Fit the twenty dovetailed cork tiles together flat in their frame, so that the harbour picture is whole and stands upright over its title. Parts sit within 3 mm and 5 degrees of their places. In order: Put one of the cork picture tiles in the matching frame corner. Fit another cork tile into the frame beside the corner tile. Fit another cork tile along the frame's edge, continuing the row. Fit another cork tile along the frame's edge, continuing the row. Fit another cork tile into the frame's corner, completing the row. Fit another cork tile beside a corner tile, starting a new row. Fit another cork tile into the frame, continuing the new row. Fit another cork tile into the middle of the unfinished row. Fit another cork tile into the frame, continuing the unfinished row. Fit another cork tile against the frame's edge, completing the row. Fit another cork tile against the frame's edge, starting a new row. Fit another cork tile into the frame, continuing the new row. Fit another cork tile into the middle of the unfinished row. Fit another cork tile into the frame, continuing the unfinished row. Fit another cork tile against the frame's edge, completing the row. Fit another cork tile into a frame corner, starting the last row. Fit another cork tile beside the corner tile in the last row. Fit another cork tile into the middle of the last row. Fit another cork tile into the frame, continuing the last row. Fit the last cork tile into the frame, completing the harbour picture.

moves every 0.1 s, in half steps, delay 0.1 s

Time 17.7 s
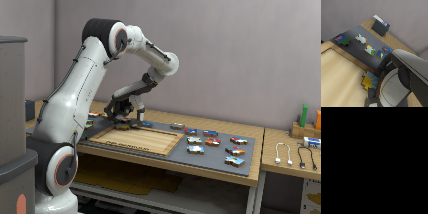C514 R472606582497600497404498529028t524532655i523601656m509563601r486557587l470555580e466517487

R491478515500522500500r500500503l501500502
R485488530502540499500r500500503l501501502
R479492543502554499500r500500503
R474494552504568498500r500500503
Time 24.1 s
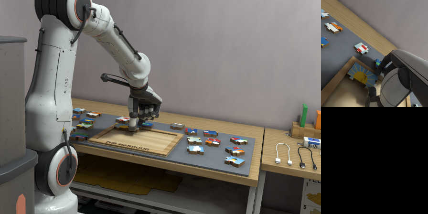C514 R486607574499600501528499596023t524537655i524598656m509564589r486561580l469560572e448499452

Rt500498500r500499500
Rt500497500i500502500
Rt500497500m500499504r500499502l500499502
Rm500499508r500496505l502496504
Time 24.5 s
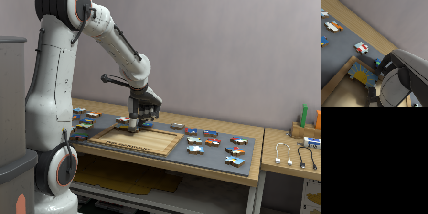C514 R486607574499600501528499596026t524535655i524600656m509564589r486560580l469560572e448499452

Rt500498500m500499508r500498509l500498506
R500496500m500500509r500499506l502497506
R500486500m500499508r500500504l501499508
R497474499m500499507r500500503
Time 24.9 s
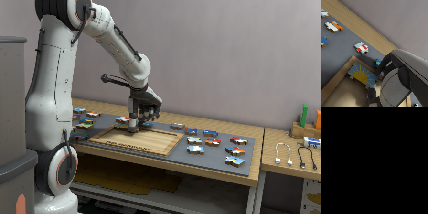C514 R486606574499600501528499596028t524533655i524600656m509563600r486557588l470556579e448499452

R490472506502494499500r500500503
R476478521500486500500r500500503
R457488537500476500500r500500503l500500501
R440492553500466500500
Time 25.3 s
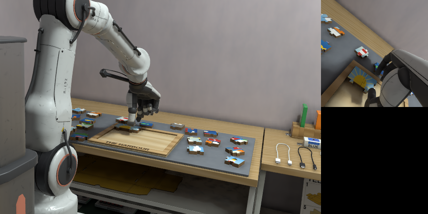C514 R483601577499600501521499598028t524532655i524600656m509562605r486557592l470555584e448500453

R426496566500460500500
R418498573501456502500
R414498575501452502500
R412498576503452501500
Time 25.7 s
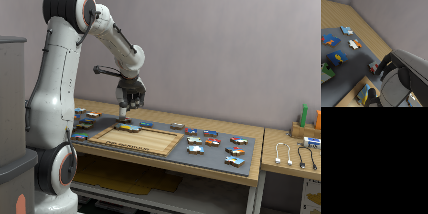C514 R466601591500600500490500600028t524532655i524600656m509562605r486557593l470555585e450503466

R414498575503454503500
R414498575503452503500
R414498575503452503500
R414498575503454503500
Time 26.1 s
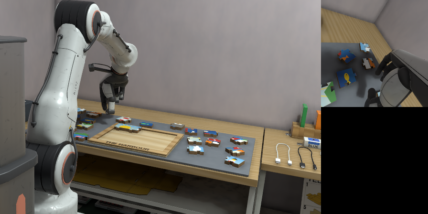C514 R448601608500600500455500590028t524532655i524600656m509562605r486557594l470555585e450512484

R418498573502456504500
R423498569502458504500
R432504561503462503500
R443508550503468501500
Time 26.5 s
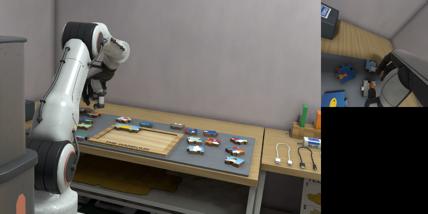C514 R432601622500600500431500573028t524532655i524600656m509562605r486557594l470555585e449523499

R451512544501474502500
R462516533502480504500
R476518521502486504500
R490508508
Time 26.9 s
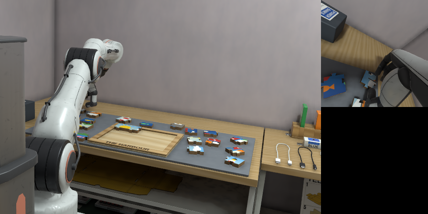C514 R420604632499600500417499556028t524532655i524600656m509562605r486557594l470555585e447544515

R498502501
hold
R502498499
hold
